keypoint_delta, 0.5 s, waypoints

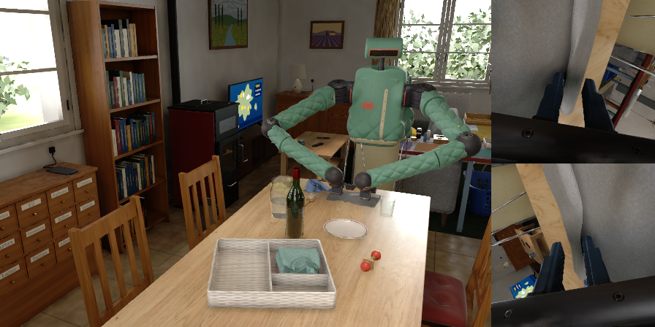R 513 784 2052, 38 60 70, -28 80 -53, 23. L 640 785 1983, 38 60 70, 29 -80 53, 23. Base. Camera 811, 0 30 95, 100 0 0

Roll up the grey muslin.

R505473509493529487478537458 L504474509495527487479536459 B500500500
